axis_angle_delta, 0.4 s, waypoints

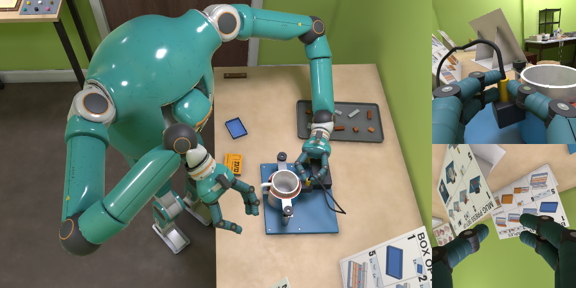R 510 -171 376, 70 9 -71, -14 99 -1, 36, tips 0 -27 146, 12 26 147, -12 26 147. L 495 154 115, 43 -90 2, -89 -42 -14, 6, tips 0 11 144, 12 -11 146, -12 -11 146. Base. Camera 742 -474 1262, -39 38 -84, 71 70 -2

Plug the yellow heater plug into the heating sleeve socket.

right position: 0.0 0.0 0.0; gripper: 3.6; thumb: 0.0 0.0 -0.1; index: 0.0 0.1 0.0; middle: 0.0 0.0 0.0
left position: 0.0 0.0 0.3; rotation: 0.66 0.73 0.18 0.1; gripper: 0.0; thumb: 0.0 -2.4 -1.3; index: 0.0 1.9 -0.9; middle: 0.0 2.1 -1.0
base: 0.0 0.0 0.0
